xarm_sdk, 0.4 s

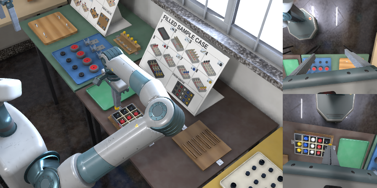R 476 -76 82, 1 1 -100, 14 99 1, 2. L 352 505 276, 0 0 -100, 0 100 0, 128. Base. Camera -54 -776 1093, 47 49 -74, 71 -70 -1
right.set_servo_cartesian([476.5, -76.2, 82.3, 179.5, 0.4, 172.1])
right.set_gripper_position(11)
left.set_servo_cartesian([352.1, 504.5, 275.9, -179.8, -0.1, -180.0])
left.set_gripper_position(850)
base.move(0.0, 0.0, 0.0)

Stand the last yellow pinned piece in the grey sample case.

right.set_servo_cartesian([454.4, -187.4, 81.8, 179.9, 0.2, 172.0])
right.set_gripper_position(0)
left.set_servo_cartesian([352.1, 504.4, 275.9, -179.9, -0.1, -180.0])
base.move(0.0, 0.1, 0.0)
